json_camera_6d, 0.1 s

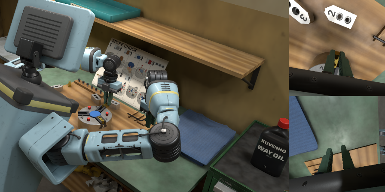R 26 114 1271, -11 86 50, -67 30 -67, 22. L -184 31 1525, -15 89 43, 89 31 -33, 11. Base. Camera 893, 11 -86 -50
{"right": {"position": [0.026, 0.114, 1.271], "rotation": [0.730, 0.407, -0.549, -0.675, 0.304, -0.672], "gripper": 0.022}, "left": {"position": [-0.184, 0.031, 1.525], "rotation": [0.429, -0.331, 0.841, 0.891, 0.312, -0.331], "gripper": 0.011}, "base": [0.000, 0.000, 0.000]}

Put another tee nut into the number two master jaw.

{"right": {"position": [0.026, 0.114, 1.271], "rotation": [0.730, 0.407, -0.549, -0.675, 0.304, -0.672], "gripper": 0.022}, "left": {"position": [-0.186, 0.033, 1.522], "rotation": [0.424, -0.351, 0.835, 0.894, 0.308, -0.325], "gripper": 0.000}, "base": [0.000, 0.000, 0.000]}
